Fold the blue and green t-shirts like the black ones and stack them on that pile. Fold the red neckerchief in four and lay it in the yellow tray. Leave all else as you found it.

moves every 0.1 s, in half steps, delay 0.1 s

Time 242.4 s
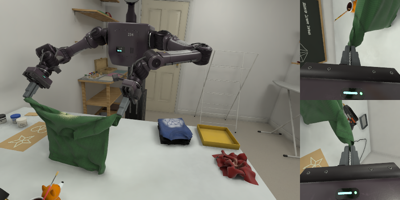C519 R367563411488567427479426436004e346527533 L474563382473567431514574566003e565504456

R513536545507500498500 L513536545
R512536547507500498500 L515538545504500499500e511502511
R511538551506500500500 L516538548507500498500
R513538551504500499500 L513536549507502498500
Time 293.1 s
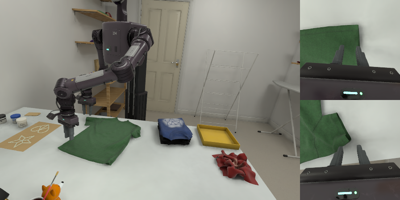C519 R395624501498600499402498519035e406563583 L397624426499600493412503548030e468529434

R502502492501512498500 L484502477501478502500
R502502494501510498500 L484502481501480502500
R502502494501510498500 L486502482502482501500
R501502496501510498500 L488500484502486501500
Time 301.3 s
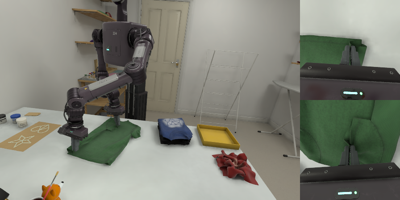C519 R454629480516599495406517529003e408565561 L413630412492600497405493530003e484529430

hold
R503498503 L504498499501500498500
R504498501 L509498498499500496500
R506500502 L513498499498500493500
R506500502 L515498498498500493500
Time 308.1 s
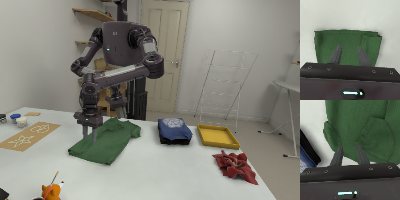C519 R459613477528595486411532532035e374545527 L433612411496599488407501536040e506519427

R421492522503510505500 L513486526503514497500
R417490523503510505500 L512488530503514497500
R415492524502510507500 L509488534503516497500
R413492522502512507500 L511492536503516497500
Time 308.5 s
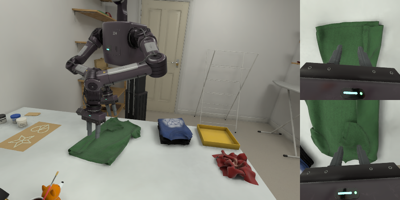C519 R441611481524596486412528539035e362543536 L436610417497600491411502545040e508518427

R413492522504512507500e451478534 L510496538502514499500
R413492522504514507500e454474531 L508498539502514499500
R416494521504514507500 L505498541502514499500
R418496519504514507500 L502498544501512498500
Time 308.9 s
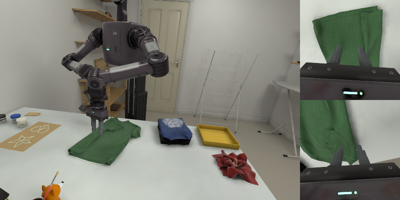C519 R424610485518597486415523547035e354539542 L438609424498600493416502554040e510518427

R422496518504514507500 L500498546502512499500
R428498512504514507500 L496498546502514499500
R432498504504514507500 L493500548502514499500
R430498489505516505500 L491500549502514499500
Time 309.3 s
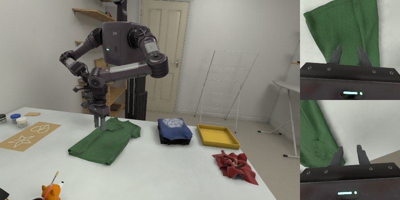C519 R407609488511599488419516557035e347535550 L438609434498600494422502563040e509519428

R430500477505516505500e482470489 L489498549502514499500e476506498
R429500462505516505500e483462472 L484498550502514499500e467500493
R429498449505516505500e493470465 L483498547502512499500e461496491
R432498438505516505500e503482459 L481498549502512499500e457494490
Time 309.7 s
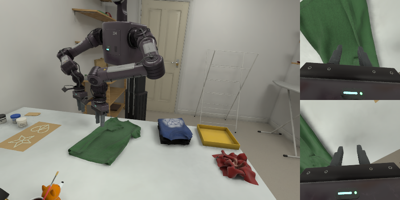C519 R391609483506599490426511567035e343529548 L435609444499600496429502571040e504520427

R436498431503516505500e511486451 L479498548502512501500e453494491
R439498427503514505500 L477500546502512501500e450492493
R443498426503512505500 L478498544502512499500e450494495
R448498426503512505500 L478498542501510498500e451500499
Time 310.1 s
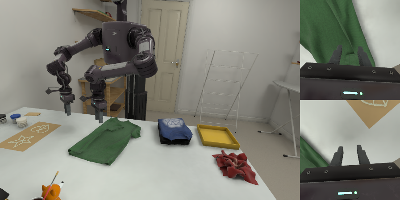C519 R376609468502600493435506576035e345525538 L430609454499600498436501577040e494519425

R454496427503512505500 L479498540501510498500e452498499
R459496429501510504500 L479500538502510499500e452492499
R464498434501510504500 L478498533502508501500e458496503
R468498442501510504500 L481498530500506500500e464502505
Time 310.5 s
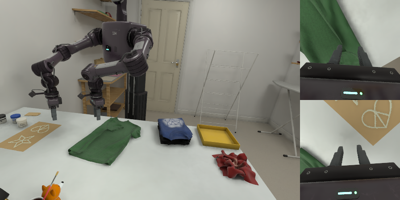C519 R365609451498600496441502581035e352521524 L425609463500600499443500582040e484518425

R476498450501508504500 L484498527500506500500e464496505
R487496472 L491498518e477494502
R496496493
hold
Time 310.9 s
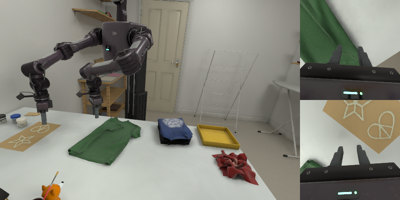C519 R360609440496600498446500584035e362518512 L422609468500600500446500584040e477517426

hold
hold
hold
B500500503
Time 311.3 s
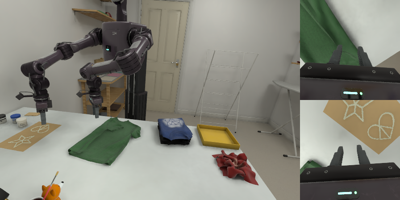C519 R360609440496600497446500584035e361518512 L422609468500600500446500584040e477517426

B500501511
B500502523
B500504535
B499505546
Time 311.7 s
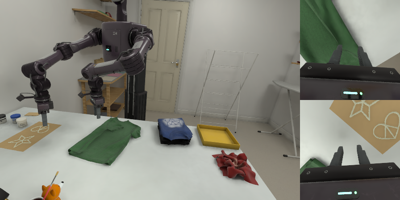C519 R365609435496600497442500581035e363518509 L425609466500600500442500581040e481517426

B499506555
B499506563
B499507569
R501498504 B499507573
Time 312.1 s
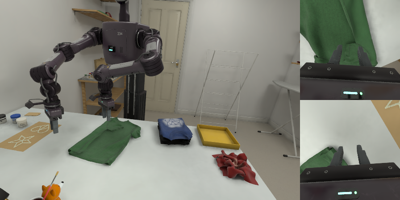C519 R389609418496600496428500570035e372518492 L443609460500600500428500570040e503517430

B499507575
B499507575
B499507572
B499507568
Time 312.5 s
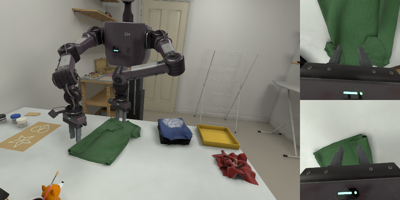C519 R422609404497600496414500551035e389518472 L465609457500600500414500551040e531517442

B499506563
B499505555
B499504545
B500504534
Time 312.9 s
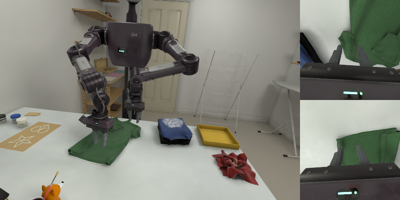C519 R451609398498600495406500535035e407518459 L484609458500600500406500535040e552517456

B500503523
B500501511
hold
hold
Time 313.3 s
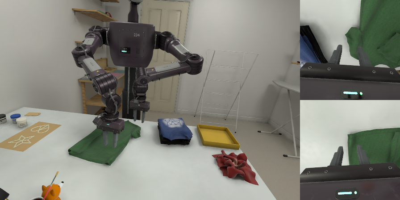C519 R461609398498600495404500529035e415518454 L490609459500600500404500529040e559517463

hold
hold
hold
R499512504499500502500 L498512508500500500495
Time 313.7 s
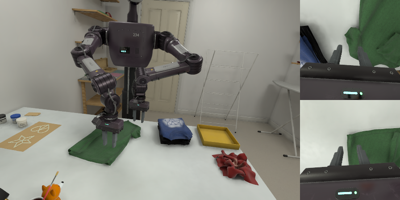C519 R460609398498600495404500529035e414518454 L489609459500600500404500529040e559517463

R496528505 L496526515499500502500
R495538505501500504500 L495538519501500502500
R493544504501502504500 L497544520501500502500
R496548505501502504500 L496548515501502504500
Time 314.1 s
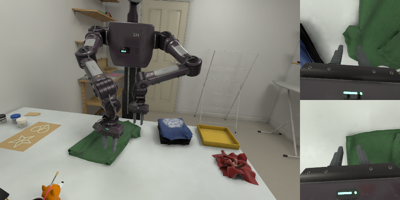C519 R460616398496600495404498529035e418520455 L488615462499600501404499529035e559520464

R498548501 L497550512
R501540498498500501500e590506527 L498544508499500502500
R500538506498498501500e548512521 L499538504499500502500
R496538515501500502500e497524512 L499536502501500502500
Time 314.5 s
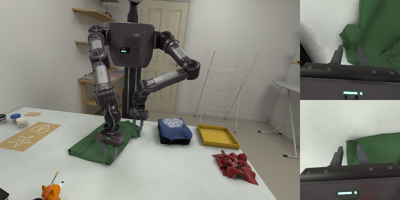C519 R461628397494600495404496529035e435523461 L488627464496600501405496530035e558526467

R489532511e485524508 L498534501
R489524503e494516507 L498528501499500502500
R495512505 L499514502
hold
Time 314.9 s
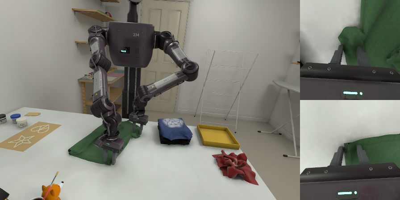C519 R459634398493600497405495530034e434526462 L488633464495600501405495530035e557528468

hold
hold
R496500505501500498495 L497502503500500500495
R494500507501500498490e487512503 L495502503500500500490
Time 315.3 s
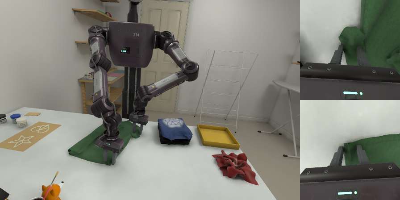C519 R459634398494600496405495530034e433526462 L488633464495600501405494530035e557528468

R492500508e481516503 L495502503
R492500508499500502490e482516504 L495502505501500498490
R492500508500500500495e484514504 L495502505501500498490
R492500508500500500490e482512504 L495502505500500500490
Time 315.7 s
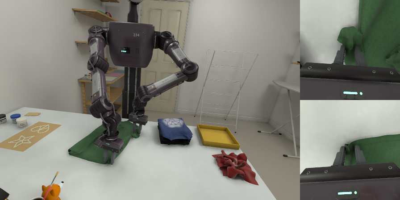C519 R458633398493600497405495530024e429530463 L486633464495600501405494530020e557529468

R492500508 L495502505
R492500508498502499490 L495502505501500498495
R492500506499500498495
R490502506501500498493 L495502503500500500497
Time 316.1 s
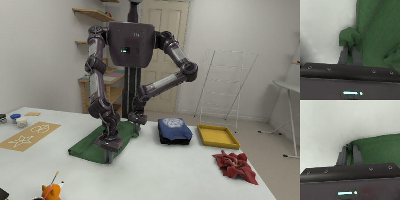C519 R457633399493600496405495530010e426532463 L486633465495600501405495530010e556529468

R492502506 L493502504
R494502507500500500495 L495504505
R492502508 L495504505
R492502508 L495502505
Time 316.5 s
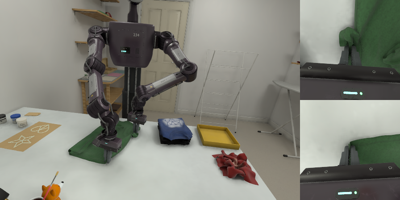C519 R457633399493600496405495530003e425532463 L485633465494600501405494530006e555529468

R492502506
hold
hold
hold
R492496506 L495496505
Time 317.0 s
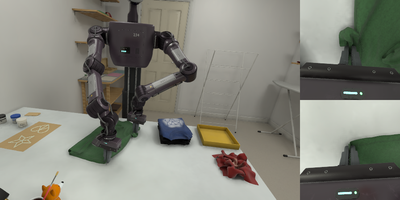C519 R456633399494600496405495530003e424533463 L484633465495600501405495530006e555530468

R492492506499500498500 L490488506
R492488506 L488480505500500500495e491490489
R492482506499500498500 L486474506e489490489
R492480506499500496500 L486474506
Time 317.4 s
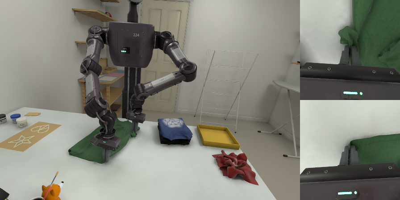C519 R455632399495600496405496530003e420534464 L483630466495600501405495530006e554529467

R490482508 L484474506
R490484508499500496500 L481474507
R490482508499500496500 L477472508
R486482506 L475472510
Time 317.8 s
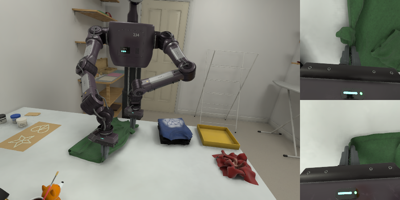C519 R453628400497600495405499530003e414536465 L479624467494600501405494530004e552528465

R483484508 L473474509
R481486509 L470474511
R478486511 L468474512
R479488509 L466480511
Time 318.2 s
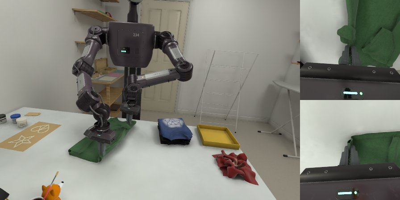C519 R449625401498600495405500530003e408538466 L472618469494600501405494530004e548528463

R479492509 L466488511
R481500509501500498500 L468502512
R479506509 L470514512
R481508507 L472520511e466508497
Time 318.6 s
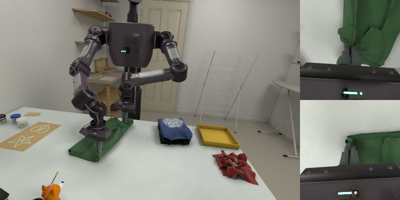C519 R445625403499600495405500530003e404539468 L465617471495600501405495530004e540529462

R484508506 L475522510
R486510506 L477522508
R486510506 L479520509
R488508507 L481518507
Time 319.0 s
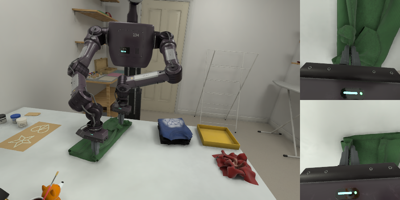C519 R440627404499600495405500530003e400540469 L459623473495600501405495530004e532532462

R490508508 L483518508
R492508506 L486516506
R495506505 L490512506
L495506505
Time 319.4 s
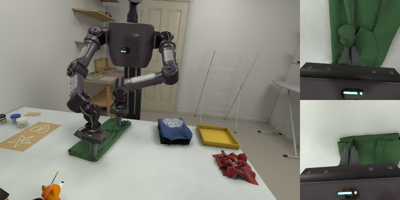C519 R438629405499600495405500530003e399541470 L455626474495600501405495530004e529534463

hold
R501498502
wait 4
R503496503 L502500501
hold
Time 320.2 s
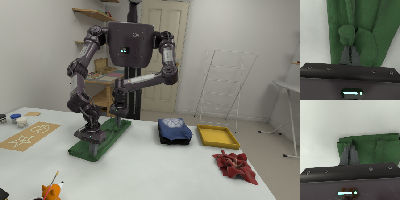C519 R438629405499600495405500530003e399541470 L455627474495600501405494530004e529534463

hold
L501498502
hold
R501498502500500500537 L501498502500500500540
L502500501500500500540
L502500501500500500540
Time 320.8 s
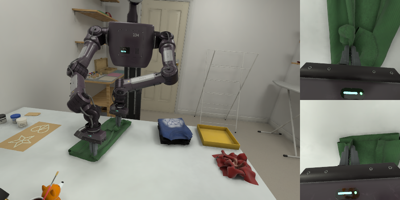C519 R439629405499600495405500530003e399541470 L455627474495600501405494530004e529534463

L501498502500498500540
L501498502500500500540
L499500502500500500526
hold
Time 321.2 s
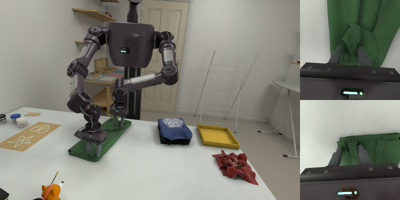C519 R439629405499600495405500530040e399541470 L455627474495600501405494530044e529534463

hold
L501498502
hold
hold
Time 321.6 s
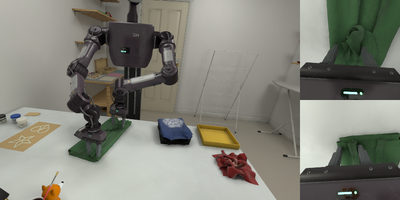C519 R439629405499600495405500530040e399541470 L455627474495600501405494529060e529535463

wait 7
R495500503499500504500 L499500502501500504500
R488500505500500506500 L495500503502500509500
R483500508501500504500 L490500506503500511500
R479498509501500504500 L487500509503500511500
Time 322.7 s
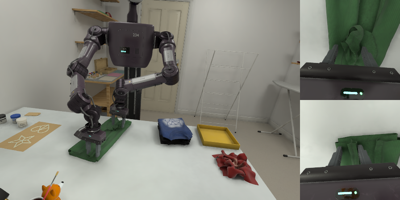C519 R437630405496600495405498530040e398541470 L454627474490600503405490529060e532535464

R473498509503500505500 L480498511501500511500
R470498511501500504500 L472498511502500509500
R468498512501500504500 L461498514502500507500
R465496513 L451496520502500507500e466504501
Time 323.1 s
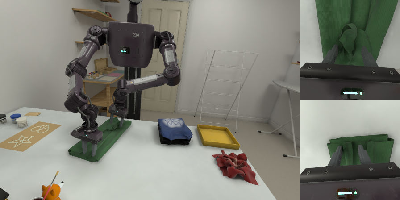C519 R431630407493600496405494529040e395541472 L449627476483599505406483529060e531536465

R468494512 L446496523500500506500
R470492511 L446496525500500506500
R479488509498500499500 L443496526502500507500
R485484508497500497500 L444496524
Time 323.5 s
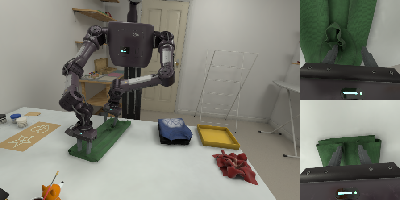C519 R424629409492600497405494530040e391541474 L438626480479598506407479529060e524538466

R490478508497500497500 L457496519501500504500
R492472506497500497500 L472492513500500506500
R495470505497500497500 L486484505500500506500e500494494
R498468506497500497500 L496474501500500506500e507488489
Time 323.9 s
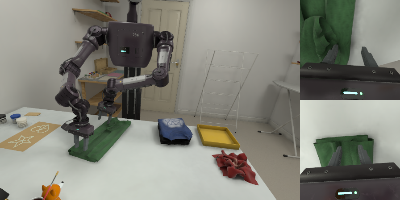C519 R421624410494600494405496530040e385542476 L428626484476597507408475529060e517540468

R498466506499500498500 L501466496500500506500
R500466506499500498500 L501462496503500505500
R499468504499500498500 L501462496
R499474504499500498500e489488493 L499464496501500502500
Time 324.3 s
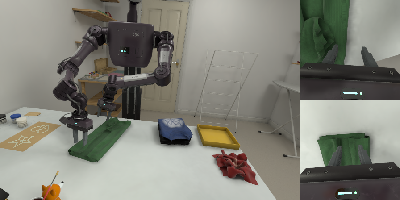C519 R421617411497600492405499530040e382541478 L427619484472596508409471528060e520537466

R501484502 L501478496
hold
hold
hold
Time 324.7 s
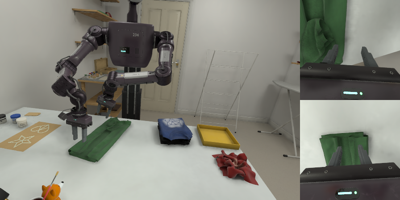C519 R420614411498600491405501530040e380539478 L427614483471595508409469528060e521536465

R501496502
hold
B500500496
B498498483
B497496466
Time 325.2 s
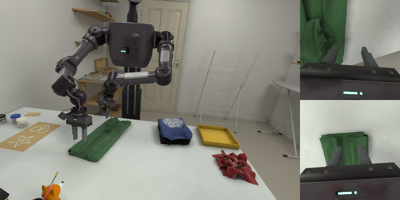C519 R420614411498600492405501530040e380539478 L427614483471595508409469529060e520536465

B495495451
B494495441
B494494437
L501498502 B495494441
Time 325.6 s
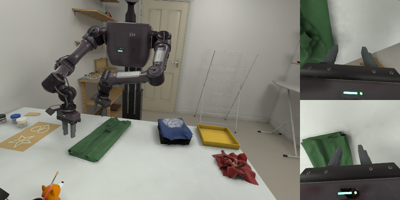C519 R397614423497600492411501545040e367539499 L416614493472595513415469543060e502536459

B495495449
L504498499499500502500 B496497462
B498498479
hold
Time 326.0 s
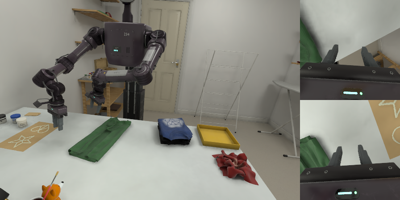C519 R380614436496600492418501557040e361539511 L408614502474595516422469554060e492536457

hold
hold
hold
hold
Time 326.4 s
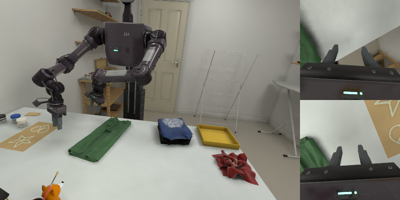C519 R379614436495600493418500558040e361539512 L408614502474595517422469555060e491536457

hold
hold
hold
R504498499500492500500 L514496487498502501480
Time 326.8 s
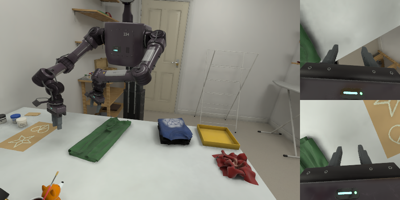C519 R379614437495600493418501558040e361539512 L407614503474595517422469555060e491536457

R506498500500486500500 L526492474494506500500
R509498498500482500500 L534490468492508500500
R511498497498480501500 L537490464492508500500
R511498497498478501500 L538490461490510499500
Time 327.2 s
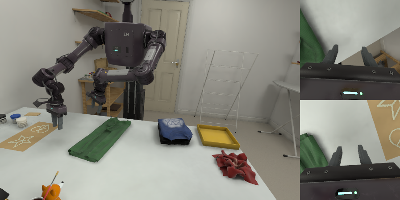C519 R380614436496600492413501550040e361539512 L412613498474596514424471559060e495535454

R511498499500476500500 L539490457490510499500
R512496495500474500500 L540492453490512499500e535474477
R514498494498474499500 L543492449490512499500e538470475
R516498494498472499500 L543492448487512501500
